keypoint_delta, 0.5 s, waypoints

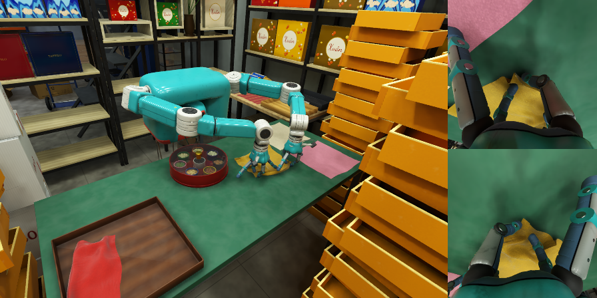R 171 634 840, 1 100 -1, -41 1 91, 21, tips 0 -10 125, 96 0 109, 0 24 123, -94 0 111. L 336 635 927, 1 100 0, 69 0 -73, 14, tips 0 8 124, 96 0 109, 0 -20 123, -96 0 109. Base. Camera 648, 2 52 85, 100 -4 0

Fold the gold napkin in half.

R499505502491500521508499483t500517492i500500500m500485493r499500498 L500504501488500512508500491t500480488i498500502m500523487r503500503 B500500500
